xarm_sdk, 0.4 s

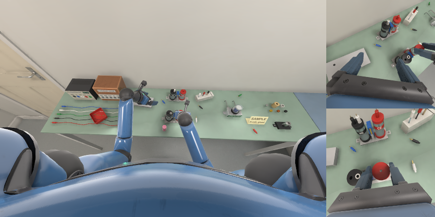R 486 -124 116, 63 -6 -78, -9 -100 0, 49. L 547 92 198, 46 -46 -76, -71 -71 0, 94. Base. Camera 97 1 832, 51 1 -86, 2 -100 0
right.set_servo_cartesian([486.2, -123.9, 115.9, 179.7, -39.1, -4.8])
right.set_gripper_position(440)
left.set_servo_cartesian([547.3, 92.0, 198.3, 179.9, -40.2, -45.0])
left.set_gripper_position(847)
base.move(0.0, 0.0, 0.0)

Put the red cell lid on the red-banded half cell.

right.set_servo_cartesian([486.7, -123.8, 106.2, 179.7, -39.1, -4.8])
right.set_gripper_position(351)
left.set_servo_cartesian([547.9, 92.1, 198.0, 179.9, -40.2, -45.0])
